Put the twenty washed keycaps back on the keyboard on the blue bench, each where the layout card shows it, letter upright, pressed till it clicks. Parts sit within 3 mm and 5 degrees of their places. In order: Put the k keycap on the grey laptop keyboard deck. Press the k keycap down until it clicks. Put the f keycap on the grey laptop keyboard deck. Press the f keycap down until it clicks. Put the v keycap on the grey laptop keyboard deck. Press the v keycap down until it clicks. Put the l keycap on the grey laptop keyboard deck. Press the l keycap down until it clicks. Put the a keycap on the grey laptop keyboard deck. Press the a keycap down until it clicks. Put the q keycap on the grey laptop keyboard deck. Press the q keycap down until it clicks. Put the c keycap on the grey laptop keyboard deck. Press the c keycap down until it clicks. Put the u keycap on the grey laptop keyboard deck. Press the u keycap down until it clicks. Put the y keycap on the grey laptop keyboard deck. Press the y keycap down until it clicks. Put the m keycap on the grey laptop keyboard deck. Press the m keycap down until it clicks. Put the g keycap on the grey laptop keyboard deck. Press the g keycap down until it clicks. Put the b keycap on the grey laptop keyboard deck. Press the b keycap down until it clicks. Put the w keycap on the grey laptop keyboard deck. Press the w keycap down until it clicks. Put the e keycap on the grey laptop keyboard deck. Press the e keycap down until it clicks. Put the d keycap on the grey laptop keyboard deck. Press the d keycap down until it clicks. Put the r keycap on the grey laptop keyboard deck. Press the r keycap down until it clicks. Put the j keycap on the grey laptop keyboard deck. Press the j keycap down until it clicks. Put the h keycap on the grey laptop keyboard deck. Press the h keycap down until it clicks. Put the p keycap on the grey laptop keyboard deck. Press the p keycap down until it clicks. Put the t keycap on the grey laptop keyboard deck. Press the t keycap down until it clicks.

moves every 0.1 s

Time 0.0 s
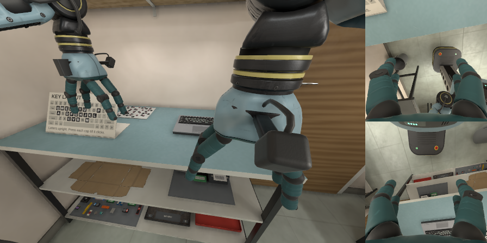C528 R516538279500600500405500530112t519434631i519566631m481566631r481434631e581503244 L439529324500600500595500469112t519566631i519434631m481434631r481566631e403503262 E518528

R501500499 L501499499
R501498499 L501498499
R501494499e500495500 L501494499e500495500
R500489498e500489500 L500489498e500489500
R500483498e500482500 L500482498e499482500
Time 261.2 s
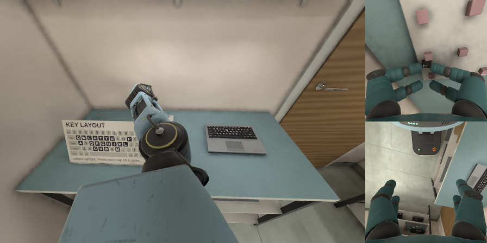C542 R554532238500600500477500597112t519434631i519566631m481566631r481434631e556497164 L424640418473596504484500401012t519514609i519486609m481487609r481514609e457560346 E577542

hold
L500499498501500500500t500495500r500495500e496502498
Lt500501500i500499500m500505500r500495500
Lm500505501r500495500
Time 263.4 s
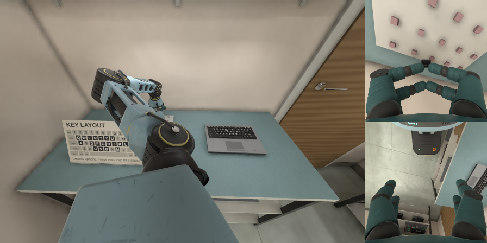C542 R554532238500600500477500597112t519434631i519566631m481566631r481434631e556497164 L452627416491596527404499471005t519510609i519489610m481494608r481506608e441541334 E577542

L563500486499569499500e491508492
L563500483499569499500e494513496
L563500481500568499500e498516501
L562500479500568499500e501517503
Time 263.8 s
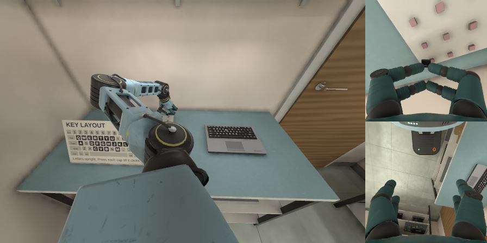C542 R554532238500600500477500597112t519434631i519566631m481566631r481434631e556497164 L475627410513596524414499551005t519510610i519489610m481494608r481506608e438544332 E577542

L560500477500569499500e506519508
L558500475500569499500e510518511
L556500474499569499500e516517516
L554499473499568500500e522513519
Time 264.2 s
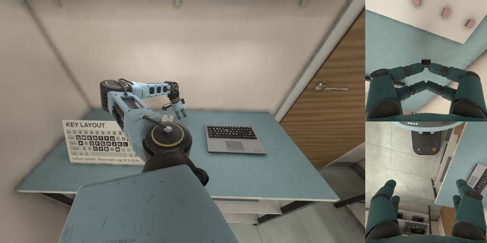C542 R554532238500600500477500597112t519434631i519566631m481566631r481434631e556497164 L495627402526596506480500598005t519510610i519489610m481494608r481506608e441550336 E577542

L552499473500568500500e528509523
L549499474500568499500e532508523
L547499474500568499500e537506524
L545499475500568500500e541504524
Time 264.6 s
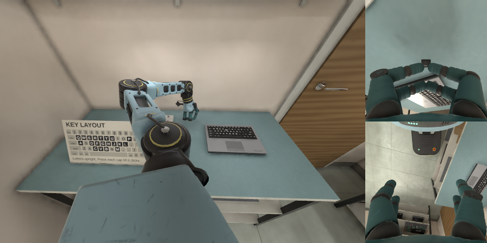C542 R554532238500600500477500597112t519434631i519566631m481566631r481434631e556497164 L513627392522596484559500581005t519510610i519489610m481494608r481506608e451553343 E577542

L543499477500568500500e546503522
L541499479500568500500
L540498481499568500500
L539499483500568500500
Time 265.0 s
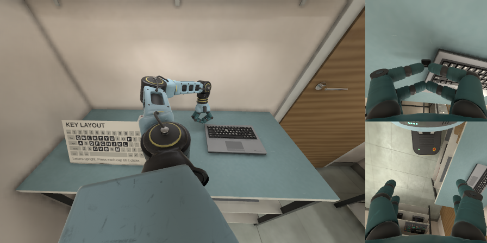C542 R554532238500600500477500597112t519434631i519566631m481566631r481434631e556497164 L527627385502596473599501511005t519510610i519489610m481494608r481506608e467554351 E577542

L539499485500568500500
L540499488500568500500
L541499489500568500500
L543499491500568500500
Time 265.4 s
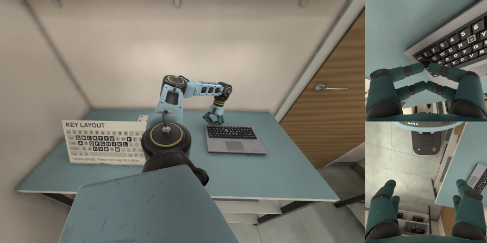C542 R554532238500600500477500597112t519434631i519566631m481566631r481434631e556497164 L541627382481596479575500434005t519510610i519489610m481494608r481506608e486554354 E577542

L543500493500566499500e548499497
L540503495500561500500
L536506496501552499500
L527509497501538500500
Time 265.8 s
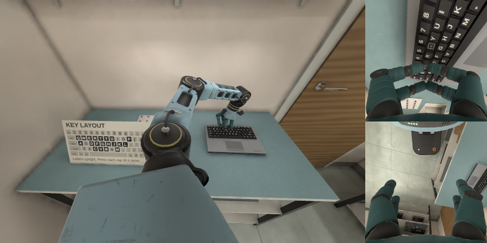C542 R553532238500600500477500597112t519434631i519566631m481566631r481434631e555497164 L554629381472596496513500401005t519510610i519489610m481494608r481506608e501554352 E577542

L517510497501525499500
L508510499500513499500
L502508499t500497498m500502499
L500505499i500504497m500500499r500499500
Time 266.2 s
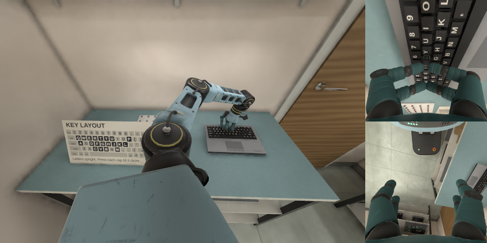C542 R553532238500600500477500597112t519434631i519566631m481566631r481434631e555497164 L558633381472596501497500400005t519510610i519489610m481494608r481506608e506556351 E577542

Lt500498499
hold
Lr500499499
hold
